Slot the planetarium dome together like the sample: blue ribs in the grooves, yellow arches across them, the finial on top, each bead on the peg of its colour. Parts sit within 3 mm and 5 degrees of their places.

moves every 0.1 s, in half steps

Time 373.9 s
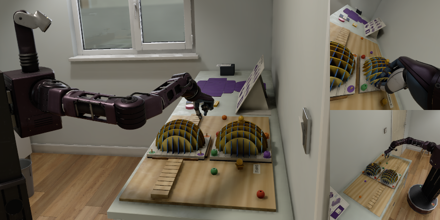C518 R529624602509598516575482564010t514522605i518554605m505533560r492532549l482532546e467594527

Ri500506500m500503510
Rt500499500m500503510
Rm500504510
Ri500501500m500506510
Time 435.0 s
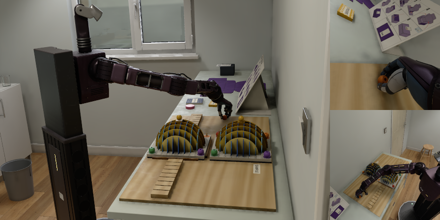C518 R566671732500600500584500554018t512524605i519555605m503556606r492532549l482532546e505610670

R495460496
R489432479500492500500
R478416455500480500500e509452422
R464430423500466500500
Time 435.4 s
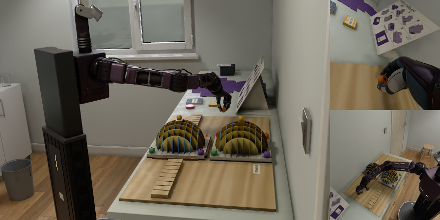C518 R563657726501600500579499562018t512524605i519555605m503556606r492532549l482532546e506604660

R454456396500456500500
R451472384500450500500
R447476382500448500500
R447478382498448501500
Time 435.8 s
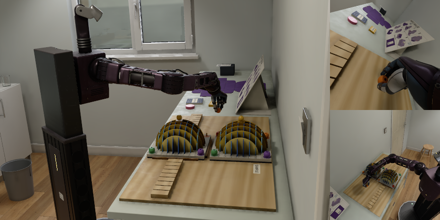C518 R553651702501600500552499585018t512524605i519555605m503556606r492532549l482532546e500599634

R448480384499448503500
R448480384501448502500
R448482384500448500500
R449494385500448500500
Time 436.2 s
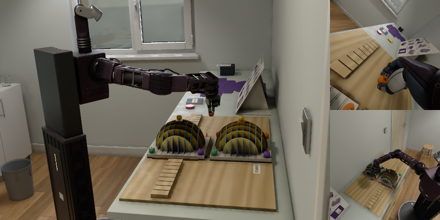C518 R542648677501600500517499599018t512524605i519555605m503556606r492532549l482532546e489594616

R455512394500452500500
R469540427501466502500
R482562462499482503500
R494556487498494501500
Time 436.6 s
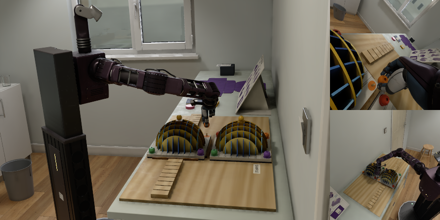C518 R536657664500600501496499600018t512524605i519555605m503556606r492532549l482532546e484592611

R498538497
R498518501
R498504501
hold
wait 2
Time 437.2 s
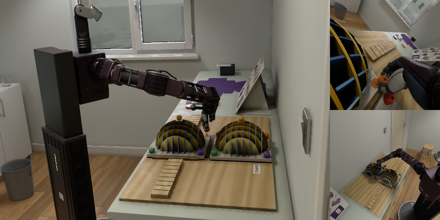C518 R536661663501600501496499600018t512524605i519555605m503556606r492532549l482532546e485593611

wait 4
R499500503
hold
hold
hold
R498498504
hold
hold
hold
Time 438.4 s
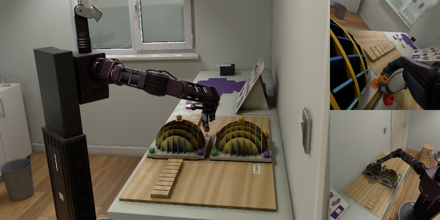C518 R536661664501600501496499600018t512524605i519555605m503556606r492532549l482532546e485593612

R498502501
R498506501503498501500
R497510502504500502500
R497512502
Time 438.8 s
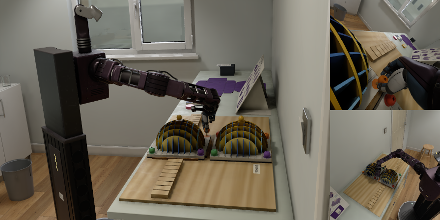C518 R536662664500600502496498600018t512524605i519555605m503556606r492532549l482532546e485594612

R498510501500500500500
R498510501
R498498501
hold
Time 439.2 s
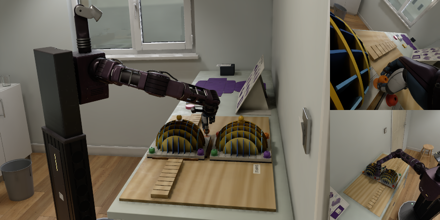C518 R536663664500600502496498600018t513524605i519554605m503556606r492532549l482532546e486594612

hold
hold
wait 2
R498490501
R498484501
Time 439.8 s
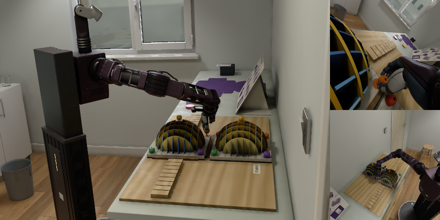C518 R536662664500600502496498600018t513524605i519554605m503556606r492532549l482532546e485594612

R498486501
R498494501
hold
hold
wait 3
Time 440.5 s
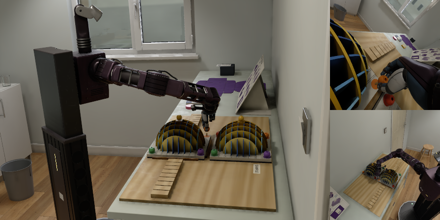C518 R536661664500600502496498600018t513524605i519554605m503556606r492532549l482532546e485593612

R497502502502500499500
R497506502502500496500
R497510499504500495500
R497510499504500495500
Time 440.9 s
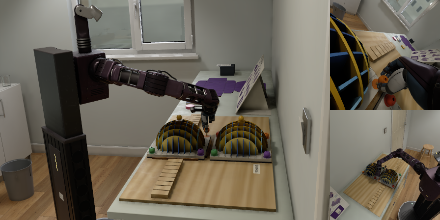C518 R536662664502600505496495600018t513524605i519554605m503556606r492532549l482532546e485593611

R497510499
R497510502
R499512503
R499510503
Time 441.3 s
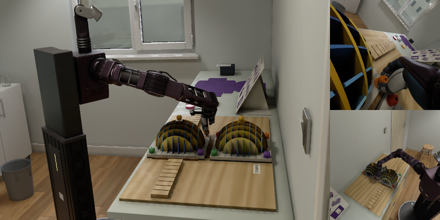C518 R536665664503600505496495600018t513524605i519554605m503556606r492532549l482532546e485594611

R498510501
R498510501
R498510501
R498506501
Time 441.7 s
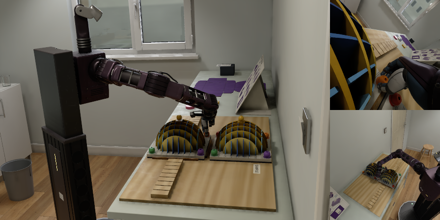C518 R536667664503600505496495600018t513524605i519554605m503556606r492532549l482532546e485595612

R498502501
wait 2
Rt500492500i500507500m500506500
Rt501486500i500509500m500510500
Rt502484499i500509499m500510499
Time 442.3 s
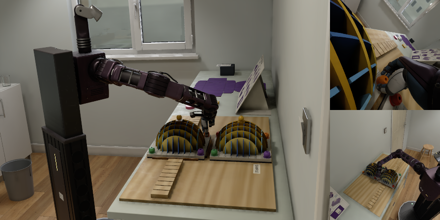C518 R536667664503600505496495600028t513519605i519559605m503560606r492532549l482532546e485595612

Rt500492500i500504500m500505500
Rt499502500i499500500m500498500
Rt499506500i499498500m500496500
Rt499506500i499498500m500496500
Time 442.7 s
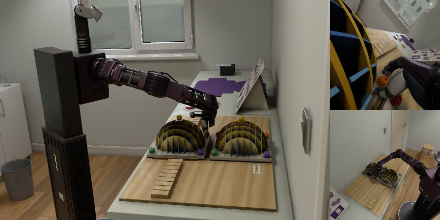C518 R536667664503600505496495600036t513514604i518563605m503563605r492532549l482532546e485595612

Rt500504500
hold
hold
hold
R498484501
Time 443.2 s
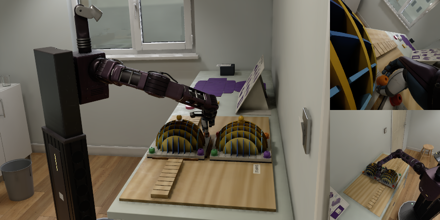C518 R536667664503600505496495600031t513518604i518561605m503561605r492532549l482532546e485595612

R498464501
R495434503
R491408504
R480390506
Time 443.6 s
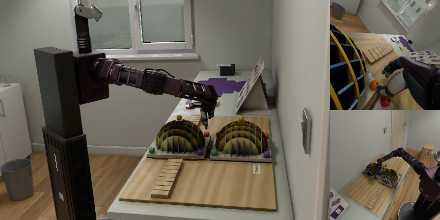C518 R535654664503600505496495600031t513518604i518561605m503561605r492532549l482532546e482591609

R468386509
R456390510
R452396510
R457414511
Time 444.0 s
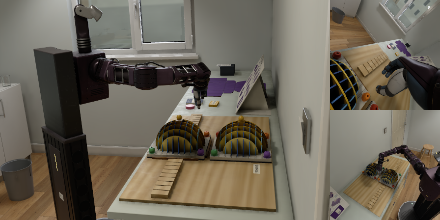C518 R527631666504600505496495600031t513518604i518561605m503561605r492532549l482532546e475584603

R466434510
R476454506
R484470505
R492486503
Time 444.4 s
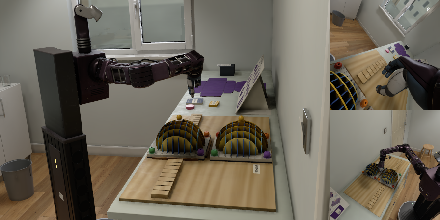C518 R521620667504600505496495600031t513518604i518561605m503561605r492532549l482532546e472582601

hold
R499500503
hold
hold
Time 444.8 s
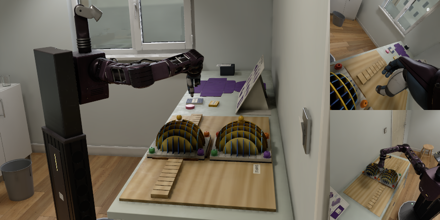C518 R521619667503600505496495600031t513518604i518561605m503561605r492532549l482532546e472582601

hold
hold
hold
hold
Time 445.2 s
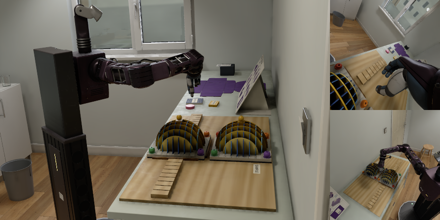C518 R521619667503600505496495600031t513518604i518561605m503561605r492532549l482532546e472582601

done
